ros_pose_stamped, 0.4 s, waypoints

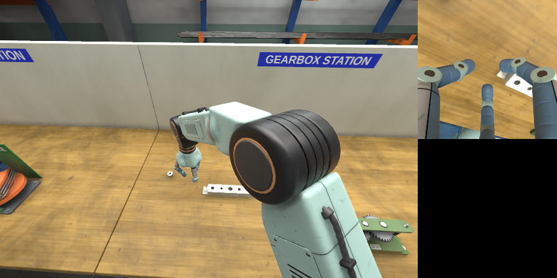R 462 312 87, -1 -1 -100, 1 -100 1, 38, tips 0 -27 147, 23 13 147, -23 13 146. Base. Camera 58 215 646, 75 4 -66, 6 -100 0
pose: {position: {x: 0.4616, y: 0.3117, z: 0.0869}, orientation: {x: 1.000, y: 0.004, z: -0.005, w: 0.006}}
gripper: {position: 0.0379}
thumb: {thumb_x: 0.0000, thumb_y: -0.0272, thumb_z: 0.1465}
index: {index_x: 0.0234, index_y: 0.0135, index_z: 0.1465}
middle: {middle_x: -0.0230, middle_y: 0.0134, middle_z: 0.1461}
base: {forward: 0.0000, left: 0.0000, turn_left: 0.000}

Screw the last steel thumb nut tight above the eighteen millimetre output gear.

pose: {position: {x: 0.5116, y: 0.4238, z: 0.0500}, orientation: {x: 0.974, y: 0.229, z: -0.004, w: 0.002}}
thumb: {thumb_x: 0.0000, thumb_y: -0.0271, thumb_z: 0.1465}
index: {index_x: 0.0232, index_y: 0.0130, index_z: 0.1463}
middle: {middle_x: -0.0232, middle_y: 0.0134, middle_z: 0.1461}
base: {forward: -0.0002, left: -0.0001, turn_left: 0.000}
